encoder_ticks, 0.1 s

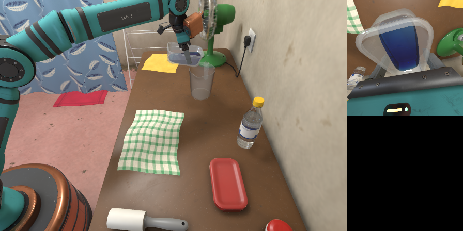R joints -32 34 54 -1 77 28, 888 513 207, 21 12 -97, -9 99 10, 90. Camera 865 -279 601, -5 72 -70, 100 2 -5
1685,2433,2668,2041,2930,2363,90

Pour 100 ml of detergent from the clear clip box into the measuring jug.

1697,2455,2620,2098,2995,2354,80
